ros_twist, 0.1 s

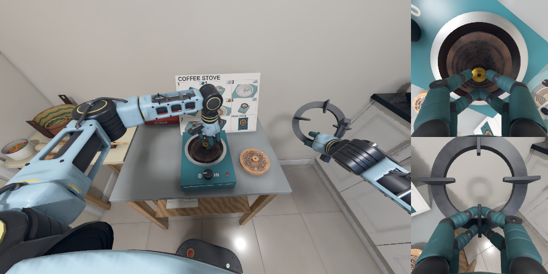R 579 -321 149, 81 -13 -58, -16 -99 0, 0, tips 19 -7 131, 19 8 130, -19 8 130, -19 -7 130. L 506 97 97, 0 0 -100, 66 75 0, 18, tips 18 16 130, 19 -18 131, -19 -5 126, -19 6 126. Base. Head 14 48. Camera 131 18 559, 65 16 -74, 24 -97 0

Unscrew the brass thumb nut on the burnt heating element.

right_twist: {linear: {x: 0.000, y: 0.000, z: 0.000}, angular: {x: 0.00, y: 0.00, z: 0.00}}
right_gripper: {position: 0.000}
right_thumb: {thumb_x: 0.000, thumb_y: 0.000, thumb_z: 0.000}
right_index: {index_x: 0.000, index_y: 0.000, index_z: 0.000}
right_middle: {middle_x: 0.000, middle_y: 0.000, middle_z: 0.000}
right_ring: {ring_x: 0.000, ring_y: 0.000, ring_z: 0.000}
left_twist: {linear: {x: 0.005, y: 0.042, z: -0.004}, angular: {x: 0.01, y: -0.01, z: 2.19}}
left_gripper: {position: 0.003}
left_thumb: {thumb_x: 0.000, thumb_y: 0.010, thumb_z: 0.005}
left_index: {index_x: 0.000, index_y: -0.020, index_z: 0.015}
left_middle: {middle_x: 0.000, middle_y: -0.016, middle_z: 0.011}
left_ring: {ring_x: 0.000, ring_y: 0.020, ring_z: 0.011}
cmd_vel: {linear: {x: 0.000, y: 0.000}, angular: {z: 0.00}}
head: {pan: 0.00, tilt: 0.00}
